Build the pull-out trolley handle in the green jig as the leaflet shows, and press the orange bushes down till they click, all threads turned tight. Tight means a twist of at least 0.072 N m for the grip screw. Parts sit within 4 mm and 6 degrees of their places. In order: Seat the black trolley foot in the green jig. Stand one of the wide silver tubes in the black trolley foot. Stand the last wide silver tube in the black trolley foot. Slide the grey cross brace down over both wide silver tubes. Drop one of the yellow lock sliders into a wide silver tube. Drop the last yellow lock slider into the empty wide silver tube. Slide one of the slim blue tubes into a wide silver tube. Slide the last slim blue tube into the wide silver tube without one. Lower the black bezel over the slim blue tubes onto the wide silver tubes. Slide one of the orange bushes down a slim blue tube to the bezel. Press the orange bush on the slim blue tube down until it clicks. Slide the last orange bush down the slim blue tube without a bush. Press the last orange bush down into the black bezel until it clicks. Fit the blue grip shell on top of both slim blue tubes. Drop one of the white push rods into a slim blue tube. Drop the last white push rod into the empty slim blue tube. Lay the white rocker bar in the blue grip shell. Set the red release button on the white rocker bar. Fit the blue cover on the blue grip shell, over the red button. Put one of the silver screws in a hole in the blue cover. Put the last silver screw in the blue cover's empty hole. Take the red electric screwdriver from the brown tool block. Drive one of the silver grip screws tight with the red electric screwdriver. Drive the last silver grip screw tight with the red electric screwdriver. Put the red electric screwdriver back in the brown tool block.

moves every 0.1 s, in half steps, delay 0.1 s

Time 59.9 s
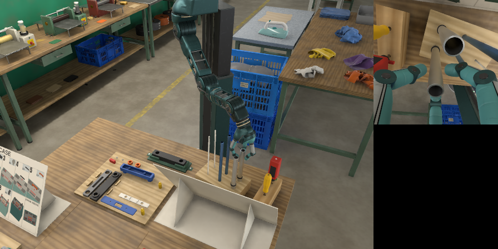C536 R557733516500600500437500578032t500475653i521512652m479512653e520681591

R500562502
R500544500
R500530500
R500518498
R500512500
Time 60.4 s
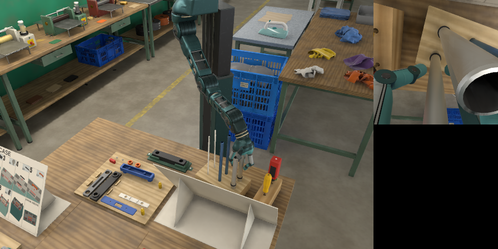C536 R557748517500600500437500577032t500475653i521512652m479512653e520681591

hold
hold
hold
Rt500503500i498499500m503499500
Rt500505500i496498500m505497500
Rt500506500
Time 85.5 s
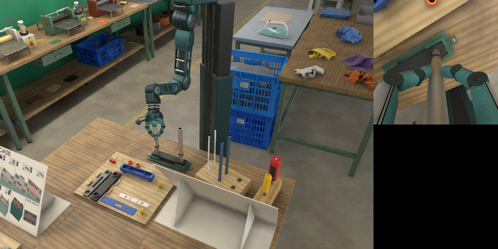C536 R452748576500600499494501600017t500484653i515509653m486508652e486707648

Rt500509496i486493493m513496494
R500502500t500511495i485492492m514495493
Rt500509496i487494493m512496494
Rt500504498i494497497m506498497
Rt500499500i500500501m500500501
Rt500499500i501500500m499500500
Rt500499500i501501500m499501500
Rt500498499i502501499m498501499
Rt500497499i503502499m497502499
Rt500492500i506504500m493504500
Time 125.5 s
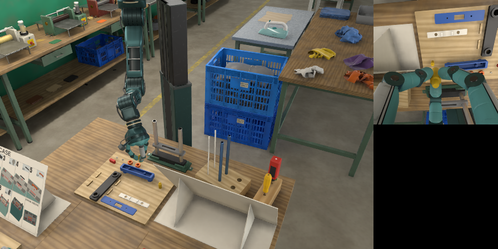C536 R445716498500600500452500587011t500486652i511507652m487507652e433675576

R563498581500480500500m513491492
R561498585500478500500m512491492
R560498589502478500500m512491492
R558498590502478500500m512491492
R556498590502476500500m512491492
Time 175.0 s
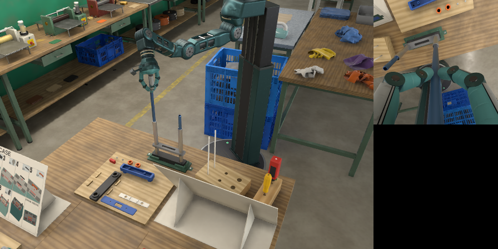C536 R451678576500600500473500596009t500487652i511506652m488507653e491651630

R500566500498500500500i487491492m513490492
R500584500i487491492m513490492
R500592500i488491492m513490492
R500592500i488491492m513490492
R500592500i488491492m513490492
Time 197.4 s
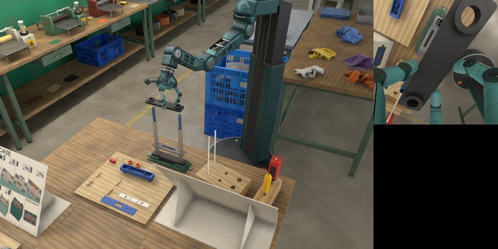C536 R471697574500600500545500589057t500462653i532518652m469518652e519670633

R512516468500502500500i498495499m502495499
R506512483i498495499m502495499
R501512496i498495499m502495499
R500512500i498495499m502495499
R500510502i498495499m502495499
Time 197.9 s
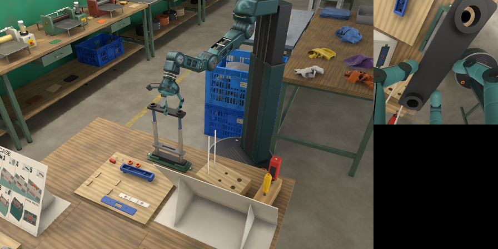C536 R473701568500600500546500589057t500462653i532518652m469518652e522668630

Ri498495499m502495499
Ri498495499m502495499
R500498500i498495499m502495499
Ri498495499m502495499
R500504500498500502500i498495499m502495499
R500518502495500505500i498495499m502495499
R503538506487500508500i498495499m502495499
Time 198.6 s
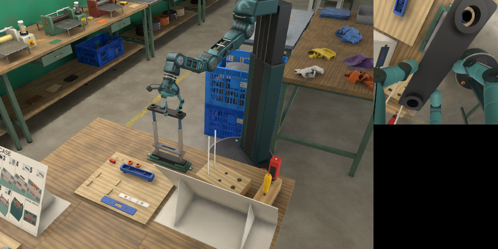C536 R473703568500600500546500589057t500462653i532518652m469518652e522669630

R503558508481500508500i498495499m502495499
R503566508479498511500i498495499m502495499
R503558508481498510500i498495499m502495499
R503546506487500508500i498495499m502495499
R502532502492500503500i498495499m502495499
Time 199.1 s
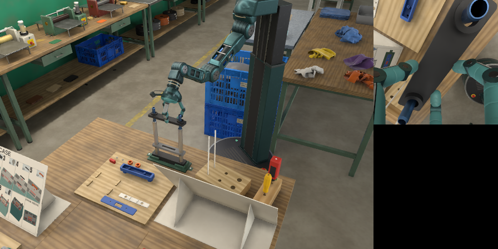C536 R474716569492599485545517588057t500462653i532518652m469518652e527690638

R502522500i498495499m502495499
R500514500i498495499m502495499
Ri498495499m502495499
R500504500i498495499m502495499
R500502498i498495499m502495499
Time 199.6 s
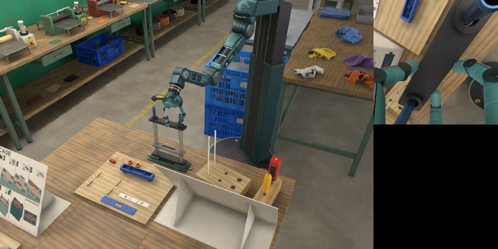C536 R474722569491598482544521587057t500462653i532518652m469518652e528695640

R498502496i498495499m502495499
R497498494502500500500i498495499m502495499
R497500494i498495499m502495499
R497500494508500497500i498495499m502495499
R497498494517500492500i498495499m502495499
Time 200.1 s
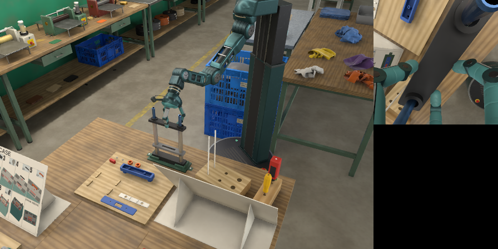C536 R473722568491598482545520587057t500462653i532518652m469518652e528693639

R497494494523500487500i498495499m502495499
R500496498523500489500i498495499m502495499
R500498500517500492500i498495499m502495499
Ri498495499m502495499
Ri498495499m502495499
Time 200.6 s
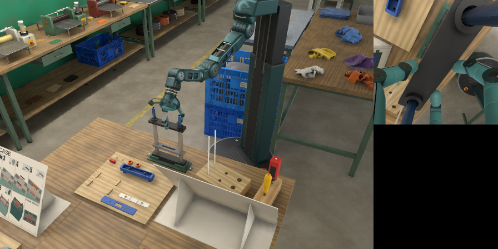C536 R473722568500600499545501589057t500462653i532518652m469518652e524679632

R500500502500500500500i498495499m502495499
Ri498495499m502495499
Ri498495499m502495499
Ri498495499m502495499
R500502500i498495499m502495499
R500506500i498495499m502495499
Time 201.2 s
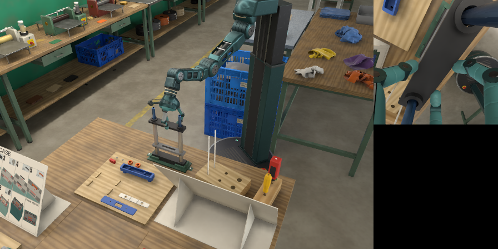C536 R473722568500600500545500589057t500462653i532518652m469518652e524678632

R500506500i498495499m502495499
R500506500i498495499m502495499
R500506500i498495499m502495499
Ri498495499m502495499
R500502500i498495499m502495499
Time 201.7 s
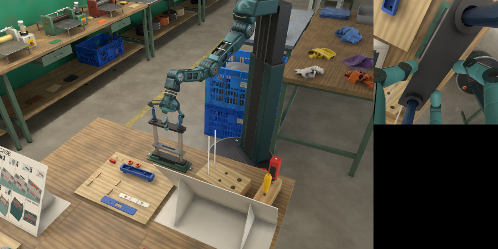C536 R473724568500600500545500589057t500462653i532518652m469518652e524678632

Ri498495499m502495499
Ri498495499m502495499
Ri498495499m502495499
Rt500505499i499497500m501497500
Rt500501500i500499500m500499500
Rt500499500i501500500m499500500
Rt500499500i501501500m499501500
Rt500498500i502501500m498501500
Rt500498500i503502500m497502500
Rt500493500i507504500m492504500
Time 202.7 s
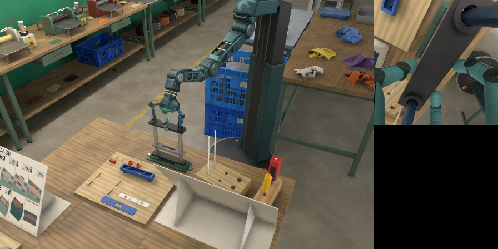C536 R473724568500600500545500589062t500459653i533519652m467519652e524678632

Rt500494500
Rt500496500
hold
Ri501501500
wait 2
R500478502t500505499i496498500m504498500
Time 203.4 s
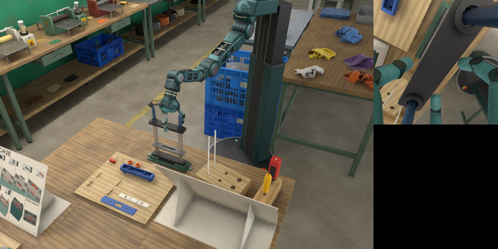C536 R473724568500600500545500589076t500453653i540523652m460523652e524678632

R500454502t500510499i491495500m509495500
R500428500t500512500i490494500m510494500
R500414500t500511500i490494500m510494500
R500408500t500507500
R500416500t500503499i495497499m505497499
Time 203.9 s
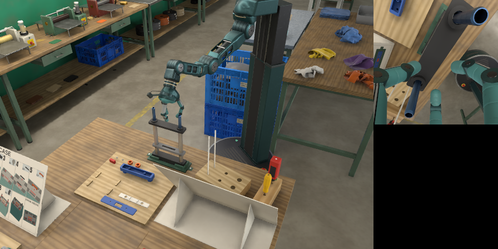C536 R473709568500600500545500589050t500467652i529517652m471517652e523673631

R500436500t500501500i499499500m501499500
R500456500
R500474500t500503500i496498499m504498499
R500480500t500501500i499499500m501499500
hold
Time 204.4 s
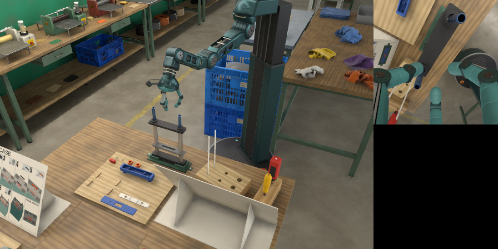C536 R473696568500600500546500589042t500470652i525514652m475514652e521664629

Rt500504499i496498499m504498499
Rt500499500i501500500m499500500
Rt500503499i496498499m504498499
Rt500500501i501500501m499500501
Rt500501500i498499500m502499500 B506500500
Rt500504499i495497498m505497498 B516500500
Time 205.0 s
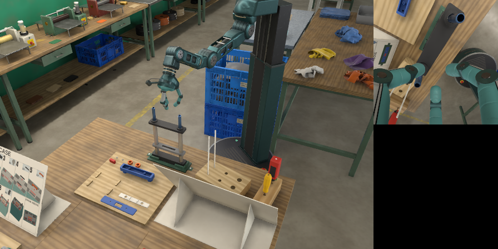C536 R473695568500600500545500589037t500472652i523513652m477513652e521664629

Rt500500501i499500500m501500500 B528500500
Rt500499501i503501501m497501501 B539500500
B549500500
B556500499
B563500499
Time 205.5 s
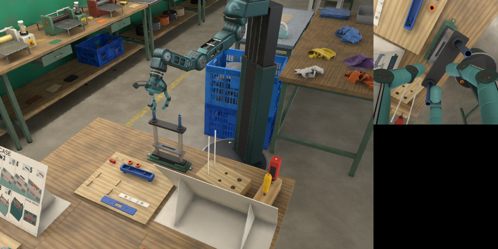C536 R456695561500600500545500589038t500473652i523513652m477514652e507664623

B567500499
B570500500
B570500500
B568500500
B563500499
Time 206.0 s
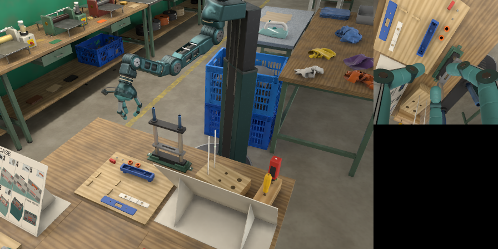C536 R423695547500600500546500589038t500472652i524514652m476514652e475664610

B557500499
B550500500
R504496501 B542500500
B531500500
B519500500
